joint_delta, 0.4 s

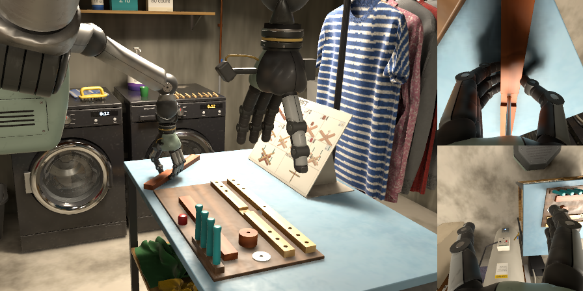R joints -14 133 24 125 -67 36 57, 415 -336 379, 0 0 -100, 0 100 0, 126, tips 0 -75 145, 23 74 147, 0 74 147, -23 74 147. L joints 82 64 -115 72 -57 6 55, 491 547 21, 1 0 -100, -70 71 0, 30, tips 0 26 144, 23 -22 147, 0 -22 146, -23 -22 147. Torso joints 801. Base. Camera 82 -922 580, 36 89 -29, 93 -37 2

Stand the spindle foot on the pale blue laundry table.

R499501500499500500500500 L498499501498500500505480t500494498i500504499m500504499r500504499 B500500500
